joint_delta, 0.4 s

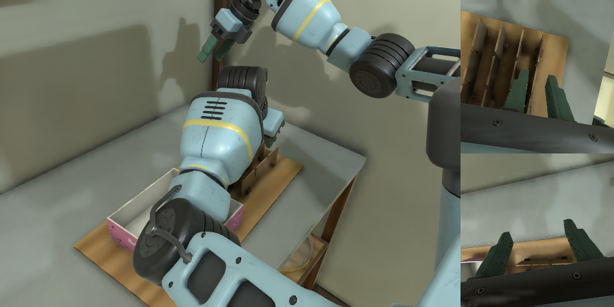R joints 91 13 -27 50 -133 85 3, 736 -201 248, 42 33 -85, 25 -94 -24, 70. L joints 76 -5 -59 73 56 -76 164, 513 -164 129, 10 -53 -84, -98 -21 1, 24. Torso joints 462. Base. Camera 140 345 559, 54 -58 -61, -70 -71 6

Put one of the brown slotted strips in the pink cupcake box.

L485499496485495517480500 B500500500
